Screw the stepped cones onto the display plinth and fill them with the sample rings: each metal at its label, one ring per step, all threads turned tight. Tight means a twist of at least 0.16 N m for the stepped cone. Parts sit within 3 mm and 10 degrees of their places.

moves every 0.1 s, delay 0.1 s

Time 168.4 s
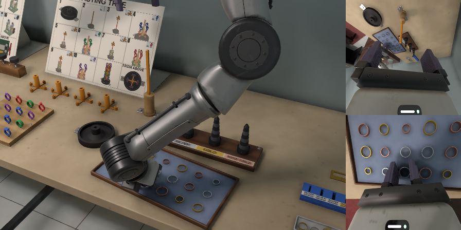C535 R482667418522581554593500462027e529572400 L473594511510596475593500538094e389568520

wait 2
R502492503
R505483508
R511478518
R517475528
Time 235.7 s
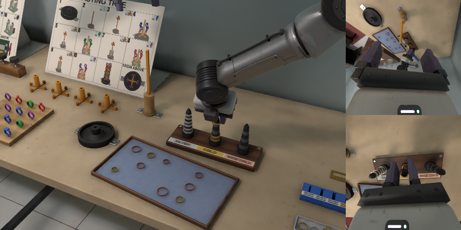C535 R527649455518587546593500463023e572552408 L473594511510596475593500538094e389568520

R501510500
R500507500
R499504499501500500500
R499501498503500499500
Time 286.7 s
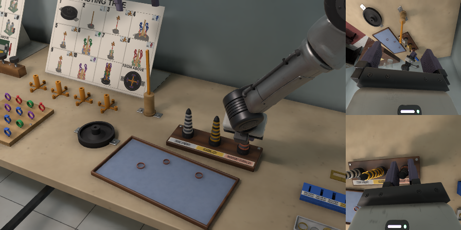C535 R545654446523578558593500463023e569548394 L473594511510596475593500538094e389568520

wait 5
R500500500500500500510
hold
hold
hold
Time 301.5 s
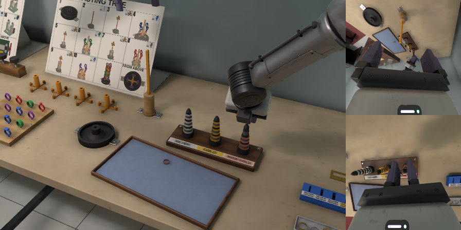C535 R545639446522581555593500463019e576537391 L473594511510596475593500538094e389568520

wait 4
R500503500498500501500
R500506501496500501500
R501511501493500502500
R501514501491500504500
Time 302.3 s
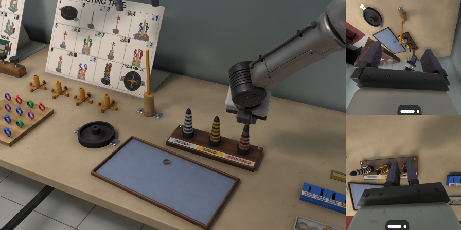C535 R545641446521583551593500463019e576539392 L473594511510596475593500538094e389568520

R501511502493500503500
R501508501495500502500
R501506500
R501505501
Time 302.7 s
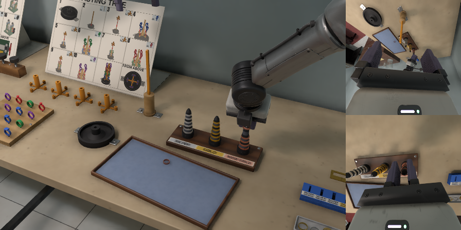C535 R545645446517589543593500463019e577540395 L473594511510596475593500538094e389568520

R500504500502500499500
R499502498505500498500
R500502498510500496500
R500502499514500494490
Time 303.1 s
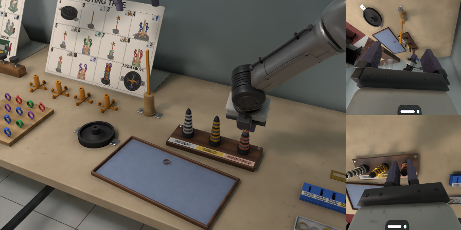C535 R545647446518587546593500463019e575541394 L473594511510596475593500538094e389568520

R500503499511500495490
R500504500505500498490
R500503500
R500501500501500500500
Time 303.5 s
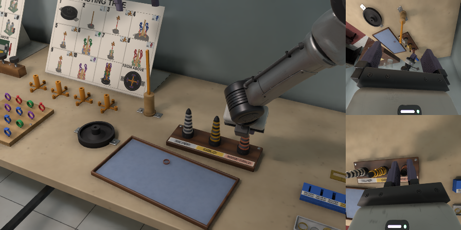C535 R545648446523578558593500463019e570544390 L473594511510596475593500538094e389568520

hold
R500500500
hold
hold
R500500500500500500510
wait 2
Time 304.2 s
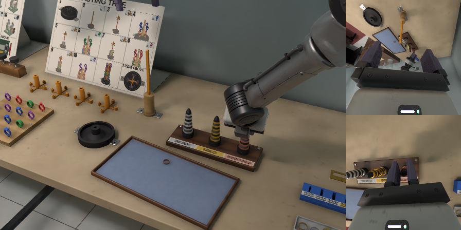C535 R545649446523578559593500463018e570544390 L473594511510596475593500538094e389568520

hold
hold
hold
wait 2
R497499492
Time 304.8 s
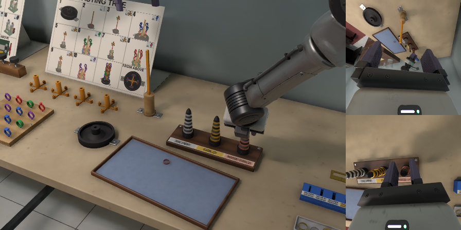C535 R545649446523578559593500463028e570544390 L473594511510596475593500538094e389568520

R493498482
R486498471
R479499467500500500497
R468504478499500500500
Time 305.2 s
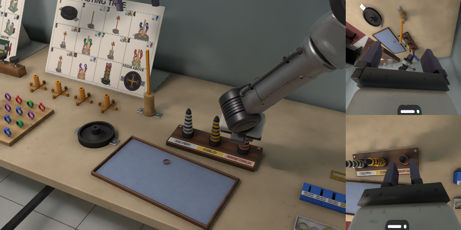C535 R539648435523578559593500463028e567543385 L473594511510596475593500538094e389568520

R459510495
R454513505499500500500
R453514506498500501500e471525503
R455513505
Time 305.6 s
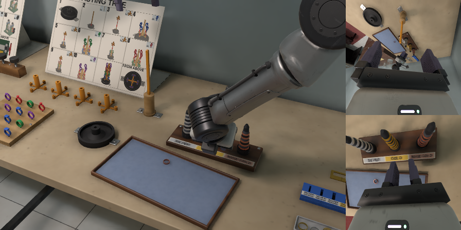C535 R523652434523579557593500463025e558550384 L473594511510596475593500538094e389568520

R455513506498500501500
R454513505
R457512505499500500500
R466510504499500500500
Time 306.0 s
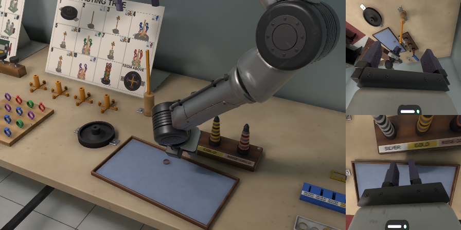C535 R501659437522580555593500463025e540562386 L473594511510596475593500538094e389568520

R477507502
R490503501
R497501500
R500500500
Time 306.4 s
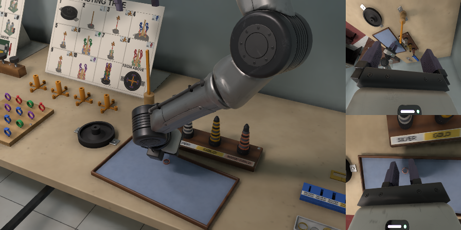C535 R494660438522581555593500463025e535564387 L473594511510596475593500538094e389568520

hold
hold
hold
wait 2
R500506500
